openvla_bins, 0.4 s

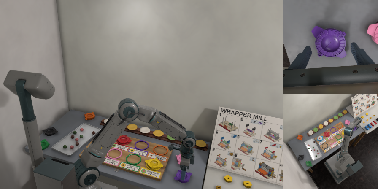R 233 428 1412, -3 89 46, 26 -44 86, 88. Base. Camera 1071, 3 -89 -46

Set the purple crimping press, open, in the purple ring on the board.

127 144 136 128 129 128 205 128 128 128
